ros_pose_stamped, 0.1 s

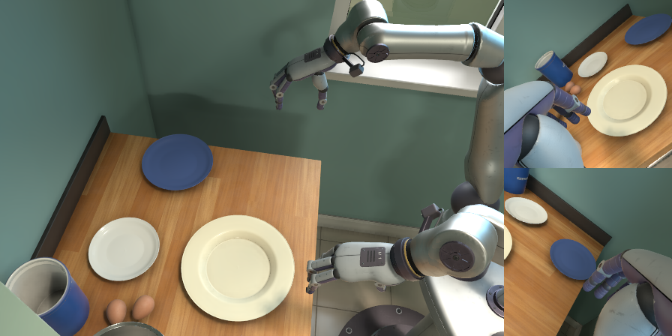R 438 -465 238, 1 5 -100, 96 -26 -1, 85, tips 17 0 137, 27 101 138, 5 103 138, -16 103 134. L 464 -15 227, 0 0 -100, -93 38 0, 106, tips 17 12 136, 28 -115 137, 5 -116 138, -18 -116 134. Camera 722 258 982, -14 -59 -80, -98 19 3
right_pose: {position: {x: 0.4382, y: -0.4654, z: 0.2379}, orientation: {x: -0.794, y: -0.607, z: -0.018, w: 0.020}}
right_gripper: {position: 0.0850}
right_thumb: {thumb_x: 0.0166, thumb_y: 0.0004, thumb_z: 0.1371}
right_index: {index_x: 0.0271, index_y: 0.1010, index_z: 0.1381}
right_middle: {middle_x: 0.0055, middle_y: 0.1028, middle_z: 0.1379}
right_ring: {ring_x: -0.0165, ring_y: 0.1029, ring_z: 0.1339}
left_pose: {position: {x: 0.4637, y: -0.0149, z: 0.2274}, orientation: {x: -0.558, y: 0.830, z: 0.000, w: 0.000}}
left_gripper: {position: 0.1056}
left_thumb: {thumb_x: 0.0165, thumb_y: 0.0121, thumb_z: 0.1358}
left_index: {index_x: 0.0284, index_y: -0.1149, index_z: 0.1373}
left_middle: {middle_x: 0.0055, middle_y: -0.1156, middle_z: 0.1378}
left_ring: {ring_x: -0.0176, ring_y: -0.1160, ring_z: 0.1338}

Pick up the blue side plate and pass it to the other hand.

right_pose: {position: {x: 0.4704, y: -0.4745, z: 0.2140}, orientation: {x: -0.763, y: -0.644, z: -0.045, w: 0.020}}
right_gripper: {position: 0.0654}
right_thumb: {thumb_x: 0.0166, thumb_y: 0.0114, thumb_z: 0.1371}
right_index: {index_x: 0.0261, index_y: 0.0900, index_z: 0.1381}
right_middle: {middle_x: 0.0055, middle_y: 0.0908, middle_z: 0.1379}
right_ring: {ring_x: -0.0154, ring_y: 0.0909, ring_z: 0.1339}
left_pose: {position: {x: 0.4636, y: -0.0150, z: 0.2274}, orientation: {x: -0.558, y: 0.830, z: 0.000, w: 0.000}}
